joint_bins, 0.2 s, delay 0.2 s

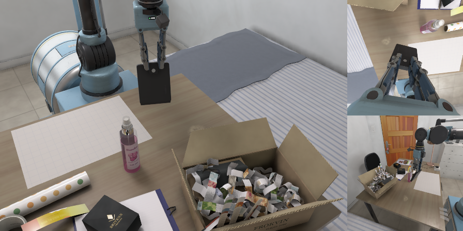R joints 1 -4 92 0 89 -157, 774 -14 1036, 1 0 -100, -41 -91 0, 28. Camera 1433 -393 1468, -63 43 -64, 56 83 0

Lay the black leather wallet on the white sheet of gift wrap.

145 122 134 129 128 127 55
